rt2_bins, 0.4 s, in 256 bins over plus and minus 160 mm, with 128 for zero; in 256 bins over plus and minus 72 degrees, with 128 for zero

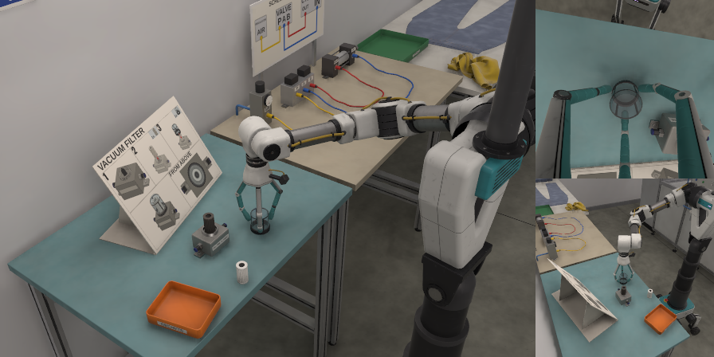R 581 15 29, -1 1 -100, 23 97 1, 59, tips 0 -36 199, 32 18 200, -30 18 199. Camera -331 882 1079, 58 -57 -58, -72 -70 -3

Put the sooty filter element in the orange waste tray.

0 128 129 150 131 125 124 158 128 124 128 131 130 128 125 129 128
